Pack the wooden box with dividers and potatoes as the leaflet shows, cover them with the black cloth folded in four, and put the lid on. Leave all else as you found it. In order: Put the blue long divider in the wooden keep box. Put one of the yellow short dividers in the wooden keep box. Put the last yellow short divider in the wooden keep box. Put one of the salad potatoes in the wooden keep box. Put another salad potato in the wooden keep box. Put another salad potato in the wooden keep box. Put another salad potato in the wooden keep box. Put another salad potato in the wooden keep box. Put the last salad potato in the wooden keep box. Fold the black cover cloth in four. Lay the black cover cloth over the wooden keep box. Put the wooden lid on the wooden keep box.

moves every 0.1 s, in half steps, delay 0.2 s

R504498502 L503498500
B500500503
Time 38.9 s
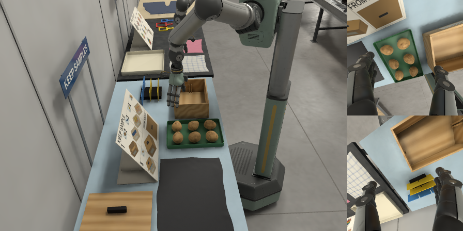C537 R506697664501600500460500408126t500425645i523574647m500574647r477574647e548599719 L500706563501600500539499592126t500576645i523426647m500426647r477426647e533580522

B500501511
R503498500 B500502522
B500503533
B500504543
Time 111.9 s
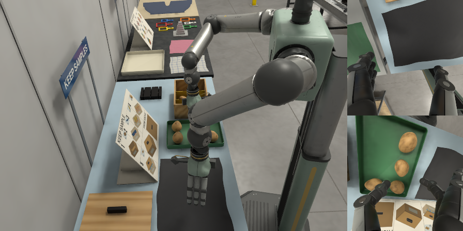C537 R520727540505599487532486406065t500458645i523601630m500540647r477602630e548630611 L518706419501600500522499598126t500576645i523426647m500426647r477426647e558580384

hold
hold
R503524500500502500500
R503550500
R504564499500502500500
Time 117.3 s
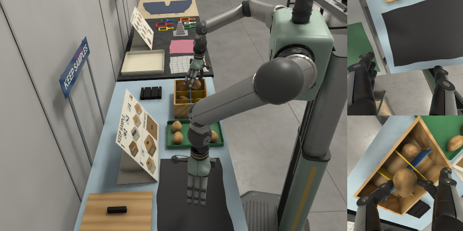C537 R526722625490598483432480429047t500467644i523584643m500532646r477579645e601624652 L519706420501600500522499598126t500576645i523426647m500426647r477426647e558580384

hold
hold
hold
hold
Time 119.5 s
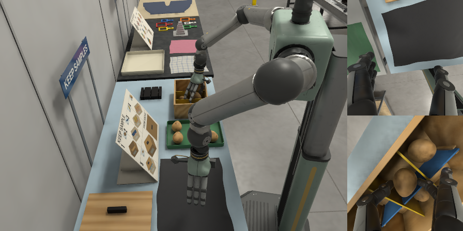C537 R527745624490598483431481430048t500467644i523585642m500532646r477578645e595632649 L518706419501600500522499598126t500576645i523426647m500426647r477426647e558580384

hold
Rt500500499m500501500
Rt500499500i500507495r500509495
Ri500512491r500513492
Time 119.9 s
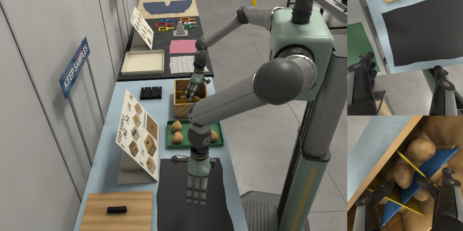C537 R527745624489598483431481430050t500465644i523585643m500533646r477580645e595632649 L518706419501600500522499598126t500576645i523426647m500426647r477426647e558580384

Ri500512491m500501500r500513492
Rt500499501i500511492r500512491
R503500500i500508494r500511492
Ri500505496r500509493
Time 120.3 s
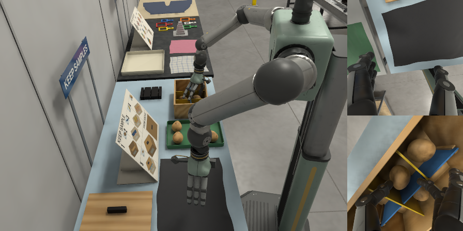C537 R527745624489598483431481430053t500464644i523597634m500535647r477593636e595632649 L518706419501600500522499598126t500576645i523426647m500426647r477426647e558580384

Ri500502498
Ri500501499
R503482500i500501499
R503458500
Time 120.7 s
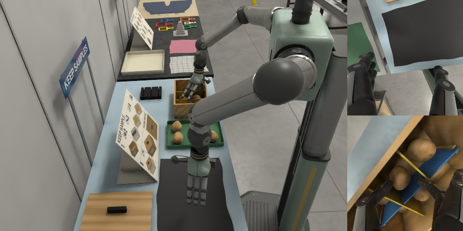C537 R527745624489598483431481430054t500463645i523601630m500535647r477602630e595632649 L518706419501600500522499598126t500576645i523426647m500426647r477426647e558580384

R502436499t500499500m500501500r500501499
R503424497t500499500
R507428481t500497500m500503500
R512440450t500499500i500502498m500501500
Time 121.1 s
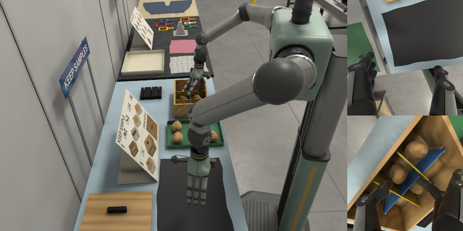C537 R527733624489598483431481430054t500463645i523601631m500535647r477602630e599627651 L518706419501600500522499598126t500576645i523426647m500426647r477426647e558580384

R514462422502498499500t500497500m500503500
R517488406e472500492
R521502398502500499500i500503497e464506489
R521504398503500500500t500499500i500503497m500500499e459512486
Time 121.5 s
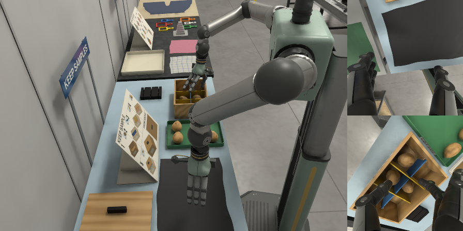C537 R530724608490598484432481429059t500461645i523601631m500538647r477601630e598625651 L519706419501600500522499598126t500576645i523426647m500426647r477426647e558580384

R521504398503498500500t500498500m500501500e449514481
R522504397t500499500e440514473
R522504397502500499500t500498500m500502500
R521504398t500499500m500501500
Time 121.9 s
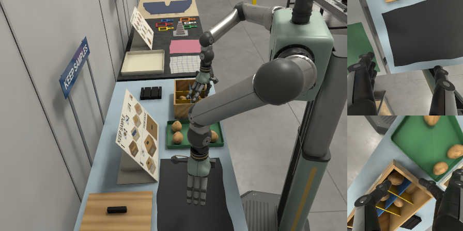C537 R534725589490598486432483429061t500460645i523601631m500538646r477601630e591627649 L518706419501600500522499598126t500576645i523426647m500426647r477426647e558580384

R521504398503498500500t500499500m500501500
R522504397
R521504398t500499500m500501500
R521504398503500500500e416518424
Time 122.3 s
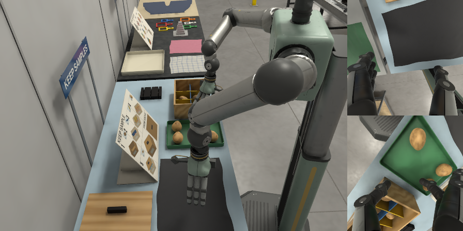C537 R538726566490599488432485428063t500459645i523601631m500540646r477601630e576632640 L518706419501600500522499598126t500576645i523426647m500426647r477426647e558580384

R520502406t500499500e418502420
R517502419502498499500r500502498e431490425
R512500450e457490447
R507500481
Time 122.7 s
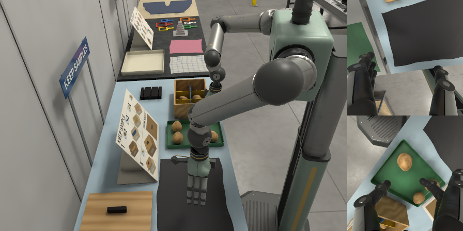C537 R542727544490599490433486428064t500458645i523601631m500540646r477601630e558635623 L518706419501600500522499598126t500576645i523426647m500426647r477426647e558580384

hold
hold
hold
hold
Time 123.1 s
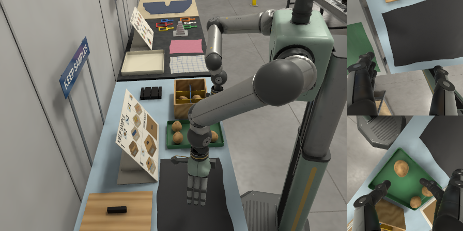C537 R543727539491599490433486427064t500458645i523601631m500540646r477601631e553634617 L518706419501600500522499598126t500576645i523426647m500426647r477426647e558580384

R503502500
R501524502501504502500
R503548503500506500500
R503562503500506500500
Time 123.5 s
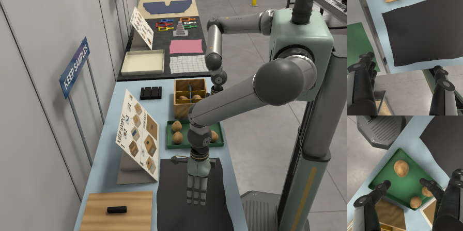C537 R543728539491599490433486427064t500458645i523601631m500540646r477601631e553634617 L518706419501600500522499598126t500576645i523426647m500426647r477426647e558580384

R503566503498506501500
R501562502498504501500
R503554503
R503548500e506524492
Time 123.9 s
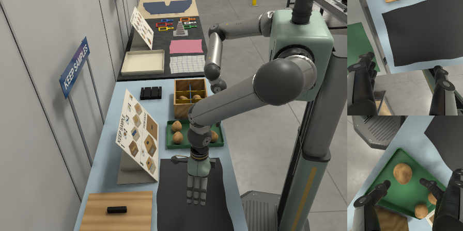C537 R543744540490599490429486431064t500458645i523601631m500540646r477601631e556645616 L518706419501600500522499598126t500576645i523426647m500426647r477426647e558580384

R503544500e505518493
R501526502
hold
hold
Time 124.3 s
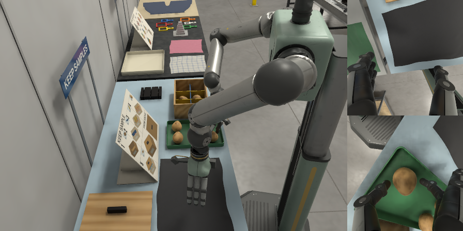C537 R543753540490599490429486431064t500458645i523601631m500540646r477601631e557649614 L518706419501600500522499598126t500576645i523426647m500426647r477426647e558580384

Rt500502500i500502498m500498500r500502498
Rt500505500m500495500
Rt500509500m500491500
Rt500511500m500489500r500502498
Rt500501500m500499500
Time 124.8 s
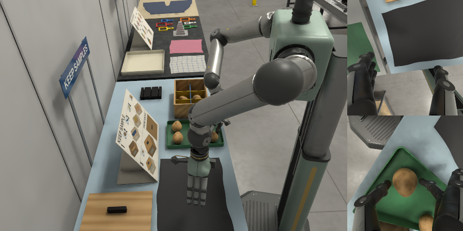C537 R543753540490599490429486431056t500462645i523600632m500536647r477600631e557649615 L518706419501600500522499598126t500576645i523426647m500426647r477426647e558580384

Rt500511498i500501499m500482496r500500499
Rt500523493i500498501m500464487r500498502
Rt500532489i500495504m500454479r500495504
Ri500494504r500494504
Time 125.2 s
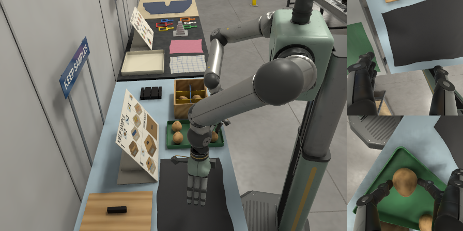C537 R543753540490599490429486431050t500465645i523599632m500533646r477599633e557649615 L518706419501600500522499598126t500576645i523426647m500426647r477426647e558580384

R504500502t500533488i500496503m500453478r500494504
Ri500497502r500493504
Rr500493504
Rt500532489r500493504
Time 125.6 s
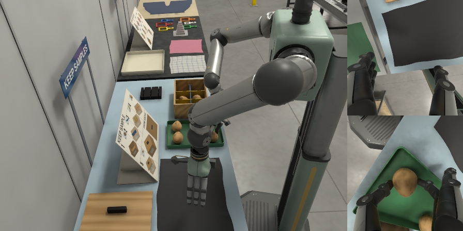C537 R543753540490599490429486431048t500466644i523589640m500532646r477592638e557649615 L518706419501600500522499598126t500576645i523426647m500426647r477426647e558580384

Rr500493504
Ri500502499r500493504
hold
R503500503
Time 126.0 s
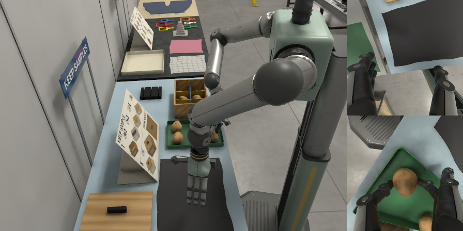C537 R543753540490599490429486431048t500466644i523587642m500532646r477583642e557650615 L518706419501600500522499598126t500576645i523426647m500426647r477426647e558580384

hold
hold
R503478503
R503454503
